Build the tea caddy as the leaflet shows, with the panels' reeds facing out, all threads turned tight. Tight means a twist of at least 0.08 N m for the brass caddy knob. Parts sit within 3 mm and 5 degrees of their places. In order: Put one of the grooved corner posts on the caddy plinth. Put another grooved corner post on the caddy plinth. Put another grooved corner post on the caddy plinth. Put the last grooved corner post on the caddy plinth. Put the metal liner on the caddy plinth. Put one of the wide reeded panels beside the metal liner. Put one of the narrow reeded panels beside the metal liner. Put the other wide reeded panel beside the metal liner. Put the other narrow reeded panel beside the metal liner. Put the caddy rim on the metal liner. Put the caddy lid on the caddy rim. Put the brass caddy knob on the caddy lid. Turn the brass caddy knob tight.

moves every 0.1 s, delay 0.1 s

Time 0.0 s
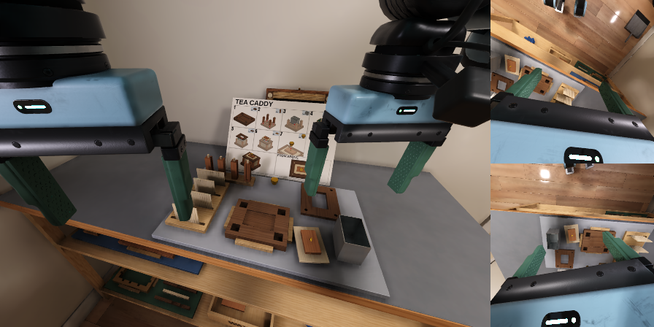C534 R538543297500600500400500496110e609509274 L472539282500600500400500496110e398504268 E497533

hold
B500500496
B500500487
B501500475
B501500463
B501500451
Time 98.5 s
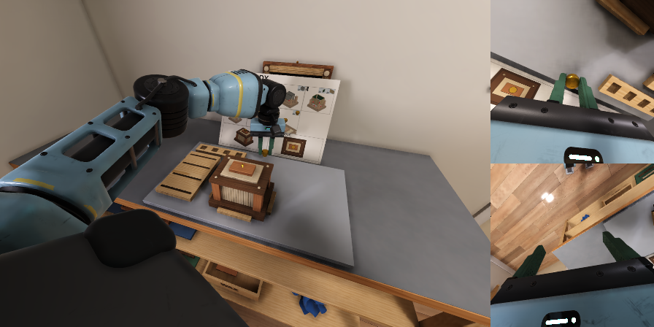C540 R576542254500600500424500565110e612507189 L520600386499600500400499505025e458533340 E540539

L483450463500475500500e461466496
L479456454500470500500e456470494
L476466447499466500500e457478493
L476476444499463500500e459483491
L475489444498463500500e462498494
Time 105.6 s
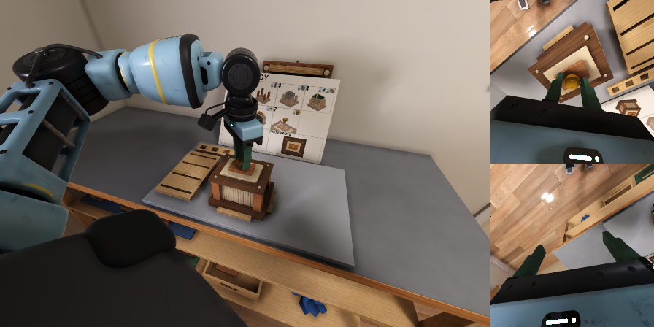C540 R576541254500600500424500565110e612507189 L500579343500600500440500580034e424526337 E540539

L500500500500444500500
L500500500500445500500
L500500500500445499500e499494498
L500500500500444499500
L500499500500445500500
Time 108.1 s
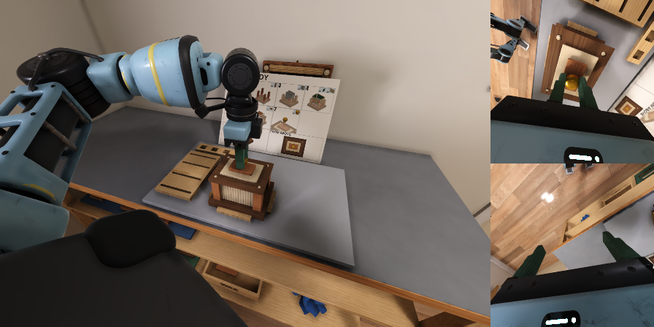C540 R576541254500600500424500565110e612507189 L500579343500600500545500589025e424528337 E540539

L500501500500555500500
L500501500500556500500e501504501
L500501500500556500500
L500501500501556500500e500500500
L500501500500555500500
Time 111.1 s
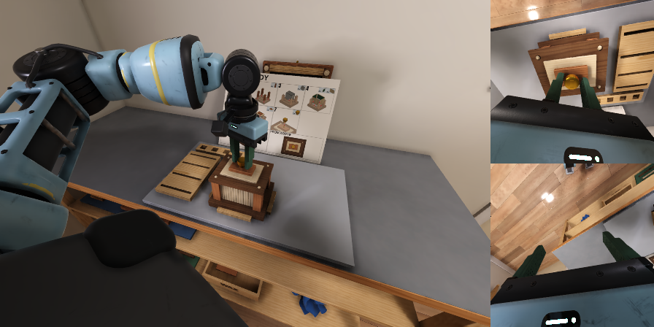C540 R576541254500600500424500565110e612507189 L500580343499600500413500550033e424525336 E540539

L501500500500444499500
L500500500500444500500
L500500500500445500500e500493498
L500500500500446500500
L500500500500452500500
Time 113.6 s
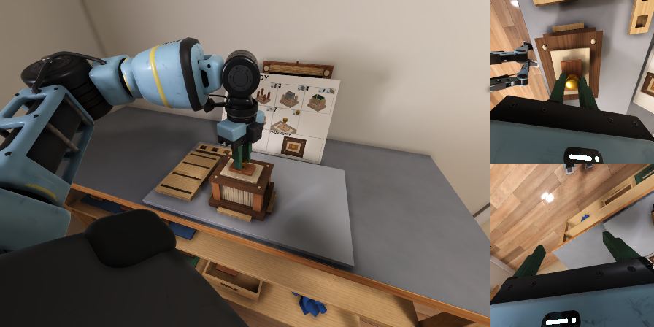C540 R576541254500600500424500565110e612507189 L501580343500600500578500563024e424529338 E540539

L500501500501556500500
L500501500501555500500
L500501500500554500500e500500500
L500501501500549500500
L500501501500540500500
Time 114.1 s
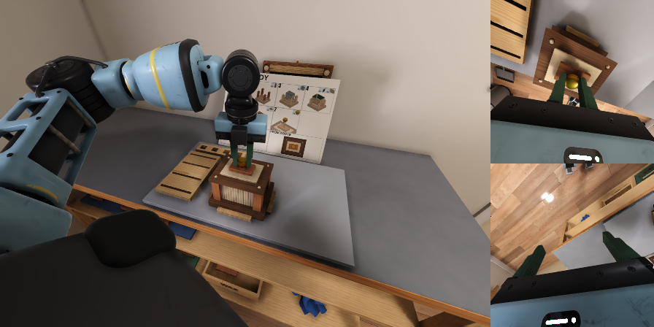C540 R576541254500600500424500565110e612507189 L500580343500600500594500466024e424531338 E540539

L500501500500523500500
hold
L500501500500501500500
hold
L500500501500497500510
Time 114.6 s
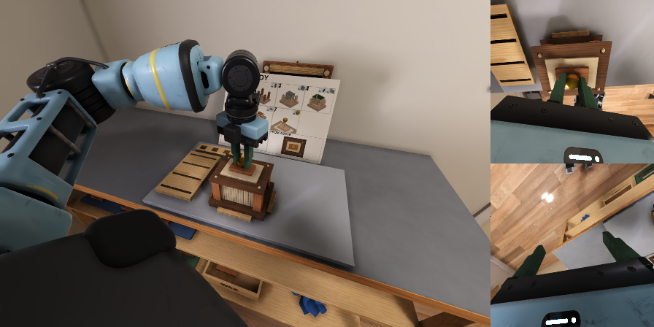C540 R576541254500600500424500565110e612507189 L500580343500600500580500440024e424531338 E540539

L500500501500483500509
L500500500500467500500
L500500500500455500500e499496499
L500500500500448500500
L500500500500446500500
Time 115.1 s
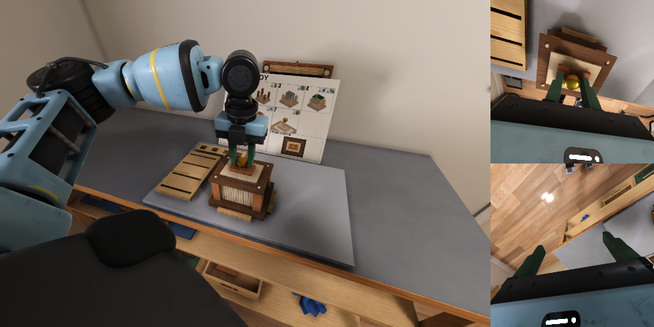C540 R576541254500600500424500565110e612507189 L500580343500600500599500489033e424530338 E540539

L500500500500445500500e500495499
L500500500500444500500
L500499499500444500500
L500501499500444500500e500496499
L500500500500445500500
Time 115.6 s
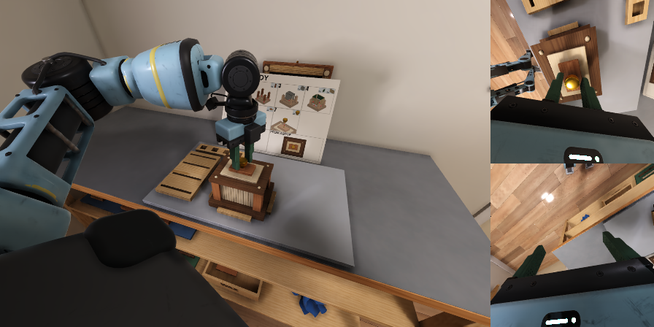C540 R576541254500600500424500565110e612507189 L500580343500600500559500581033e424529337 E540539

L500499500500445500500
L500500500500444500500e500496499
L500501500500444500500
L500500500500445500500
L500500500500444500500e500496499
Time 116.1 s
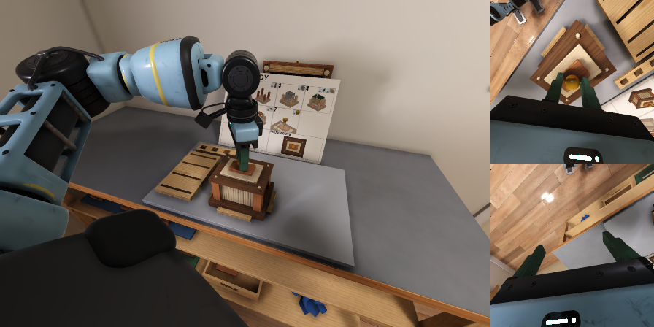C540 R576541254500600500424500565110e612507189 L500580343500600500459500591033e424527337 E540539

L500500500500444500500
L500499500500445500500e499493498
L501499500500445500500
L501500500500445500500
L500501500500444500500e499497499
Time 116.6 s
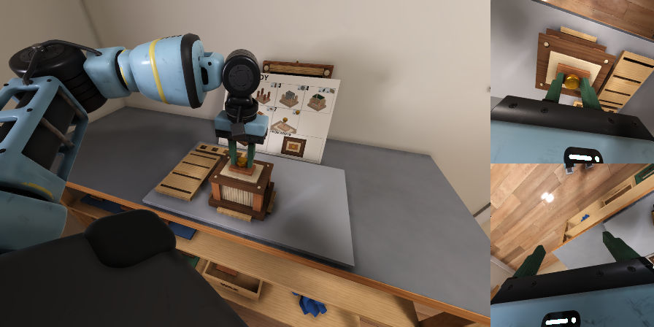C540 R576541254500600500424500565110e612507189 L501580343499600500400499510033e424524336 E540539

L499501501500444500500
L500500500500446500500e499494498
L500500500500451500500
L500499500501463500487
L500500500501492500500
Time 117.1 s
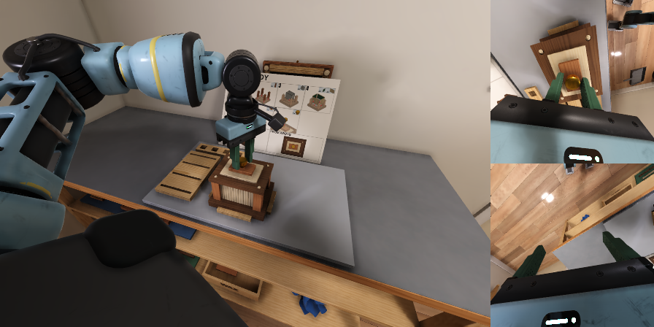C540 R576541254500600500424500565110e612507189 L500580343499600499436499423033e424522336 E540539

L500500500500522500500
L500500500499540500500e500503501
L500500500500548500500
L500500500500551500494e499504501
L500500500500551500500
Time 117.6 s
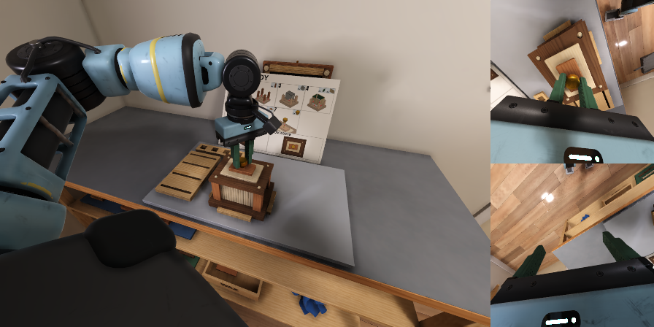C540 R576541254500600500424500565110e612507189 L500580343500600500405500467025e424524336 E540539

L500500500500551500500e501503501
L500500500500551500500
L500500500500552500500e501503501
L500500500500551500500
L500500500500551500500e499501500
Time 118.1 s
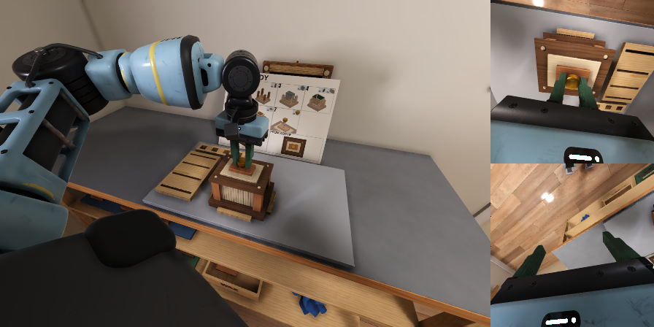C540 R576541254500600500424500565110e612507189 L500580343500600500420500560025e424527337 E540539

L500500500500551500500
L500500500500551500500
L499500500500552500500
L499500500500551500500e499501500
L500500500500551500500
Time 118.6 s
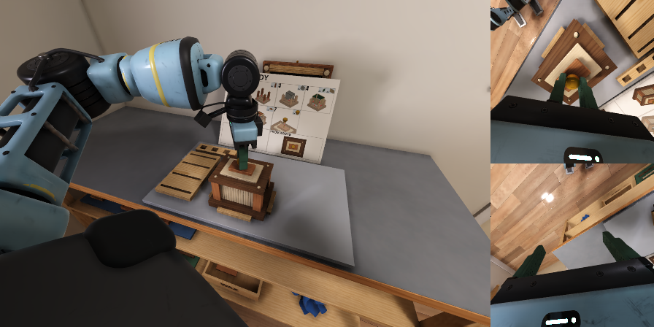C540 R576541254500600500424500565110e612507189 L500580343500600500504500600025e423528337 E540539

L500501500501551500500
L500501500501551500500e501504501
L500500500500551501500
L500500501500551500500e500500500
L500501501500552500500
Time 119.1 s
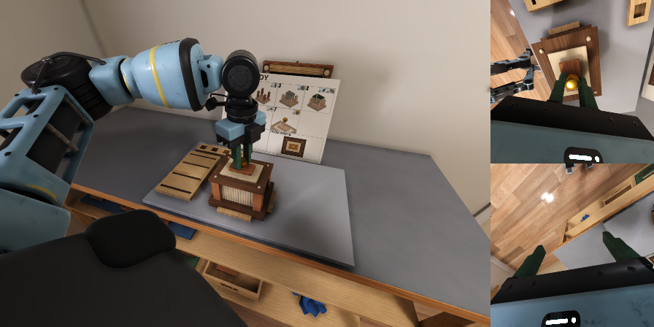C540 R576541254500600500424500565110e612507189 L500580343500600499584501554025e424529338 E540539

L500501500501551500500
L500501500501546500500
L500500500500540500500e498501500
L500500501500535500500
L500501501500530500500
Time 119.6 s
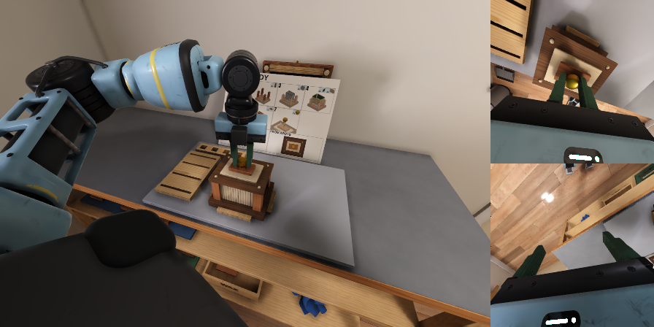C540 R576541254500600500424500565110e612507189 L500580343500600499596500471025e424531338 E540539

L500501500500524500500
L500501500500520500500
L500501500500512500500
hold
hold
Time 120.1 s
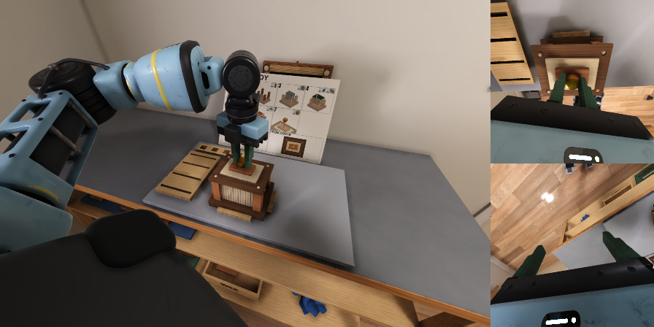C540 R576541254500600500424500565110e612507189 L501580343500600500581500441025e424532338 E540539

L500500500500500500514
hold
hold
L500500500
L500499500
L500491500
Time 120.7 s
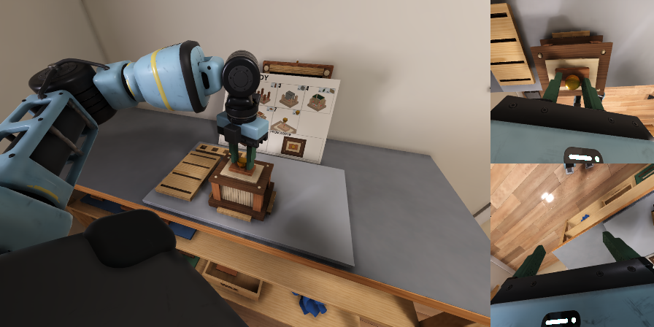C540 R576541254500600500424500565110e612507189 L501580343500600500581500441039e424532338 E540539

L500481500e499490498
L500467500e502484497
L499458500e504483497
L492463501
L481475504
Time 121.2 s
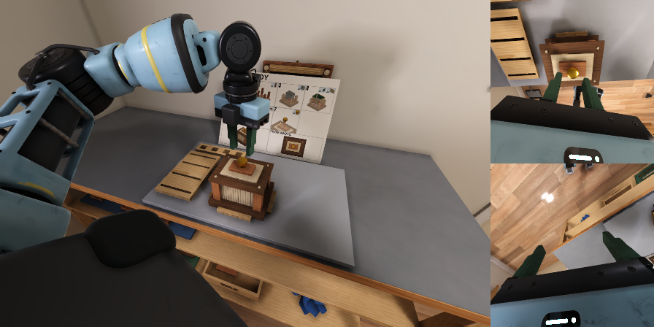C540 R576541254500600500424500565110e612507189 L500565343500600500581500441039e424525337 E540539

L465488508
L455496510
L461500508
L474501506
L488500503
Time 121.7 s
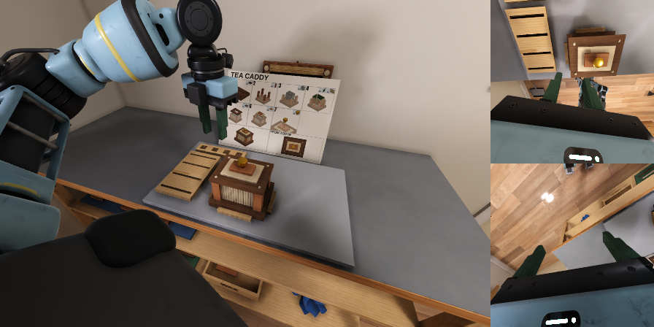C540 R576541254500600500424500565110e613507189 L482560347500600500581500441039e410530332 E540539

hold
hold
hold
hold
hold
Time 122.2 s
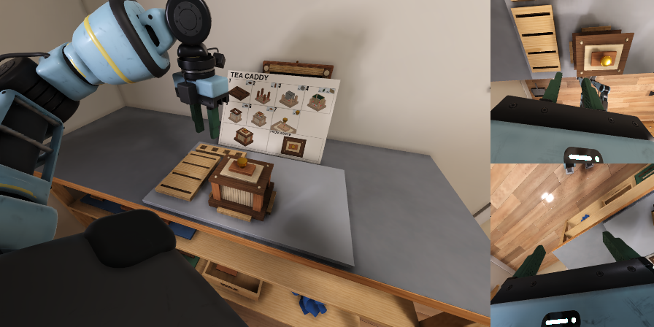C540 R576541254500600500424500565110e612507189 L480560348500600500581500441039e409530332 E540539

hold
hold
hold
hold
hold
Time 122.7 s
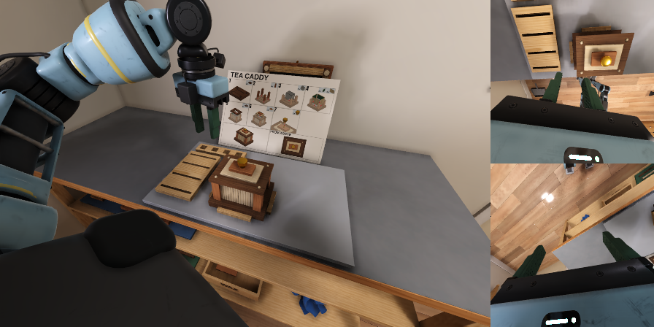C540 R576541254500600500424500565110e612507189 L480560348500600500581500441039e409530332 E540539

done
